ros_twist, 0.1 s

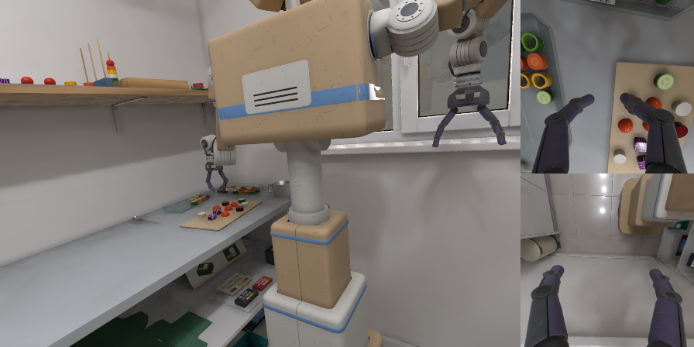R 248 -382 262, 0 0 -100, 0 100 0, 126, tips 0 -74 146, 0 74 147. L 229 606 82, 10 5 -99, 23 -97 -3, 38, tips 0 28 146, 0 -27 147. Base. Camera -714 -370 381, 79 59 -18, 58 -81 -12

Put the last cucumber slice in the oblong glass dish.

right_twist: {linear: {x: 0.000, y: 0.000, z: 0.000}, angular: {x: 0.00, y: 0.00, z: 0.00}}
right_gripper: {position: 0.126}
right_thumb: {thumb_x: 0.000, thumb_y: 0.000, thumb_z: 0.000}
right_index: {index_x: 0.000, index_y: 0.000, index_z: 0.000}
left_twist: {linear: {x: 0.088, y: -0.253, z: -0.008}, angular: {x: 0.18, y: 0.26, z: -1.27}}
left_gripper: {position: 0.039}
left_thumb: {thumb_x: 0.000, thumb_y: 0.000, thumb_z: 0.000}
left_index: {index_x: 0.000, index_y: 0.000, index_z: 0.000}
cmd_vel: {linear: {x: 0.000, y: 0.000}, angular: {z: 0.00}}
